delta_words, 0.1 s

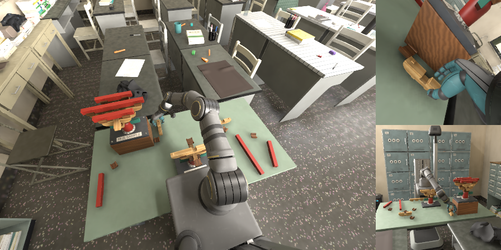R -192 726 522, 0 100 1, -96 1 -27, 35, tips 12 16 104, 18 63 105, 4 64 105. Base. Head -17 55. Camera 766, 0 82 58, 100 0 0

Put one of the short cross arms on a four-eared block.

R down 12 tipaway 0 close 1t500500500i500500500m500500500 B500500500
